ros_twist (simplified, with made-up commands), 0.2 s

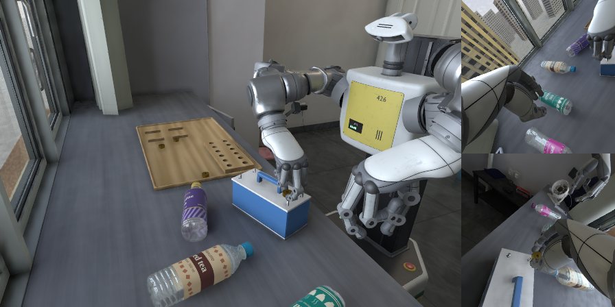R 666 230 132, 0 0 -100, 11 99 0, 15, tips 16 34 134, 25 63 135, 6 67 135, -11 46 60. L 722 484 232, 0 0 -100, -87 50 0, 24, tips 15 -31 134, 26 -70 135, 7 -71 136, -11 -43 71. Base. Camera 1076 702 521, -43 -79 -43, -88 48 0

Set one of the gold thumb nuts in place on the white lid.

right_twist: {linear: {x: -0.001, y: 0.000, z: -0.020}, angular: {x: 0.00, y: 0.00, z: 0.00}}
right_gripper: {position: 0.000}
right_thumb: {thumb_x: -0.005, thumb_y: -0.010, thumb_z: 0.000}
right_index: {index_x: 0.005, index_y: 0.010, index_z: 0.000}
right_middle: {middle_x: 0.001, middle_y: 0.009, middle_z: 0.003}
right_ring: {ring_x: 0.000, ring_y: 0.000, ring_z: 0.000}
left_twist: {linear: {x: 0.000, y: 0.000, z: 0.000}, angular: {x: 0.00, y: 0.00, z: 0.00}}
left_gripper: {position: 0.023}
left_thumb: {thumb_x: 0.000, thumb_y: 0.000, thumb_z: 0.000}
left_index: {index_x: 0.000, index_y: 0.000, index_z: 0.000}
left_middle: {middle_x: 0.000, middle_y: 0.000, middle_z: 0.000}
left_ring: {ring_x: 0.000, ring_y: 0.000, ring_z: 0.000}
cmd_vel: {linear: {x: 0.000, y: 0.000}, angular: {z: 0.00}}
